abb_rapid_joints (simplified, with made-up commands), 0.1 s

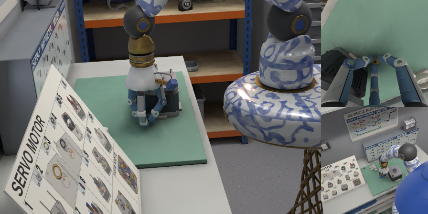R joints -13 25 1 120 0 35 -3, 440 93 31, 0 0 -100, 96 28 0, 13, tips 0 -12 147, 14 8 146, -14 8 146. Torso joints 536. Base. Camera 451 1180 583, -4 -90 -43, -100 7 -5
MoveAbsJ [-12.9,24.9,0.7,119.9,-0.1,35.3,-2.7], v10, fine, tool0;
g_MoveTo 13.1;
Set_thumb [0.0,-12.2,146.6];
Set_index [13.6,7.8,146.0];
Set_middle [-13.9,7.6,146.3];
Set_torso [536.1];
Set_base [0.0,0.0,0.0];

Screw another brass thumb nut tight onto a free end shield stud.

MoveAbsJ [-11.7,21.1,1.9,118.7,-0.7,40.3,-6.8], v200, fine, tool0;
g_MoveTo 0.0;
Set_thumb [0.0,-6.0,143.9];
Set_index [7.4,3.9,142.7];
Set_middle [-7.3,3.8,142.8];
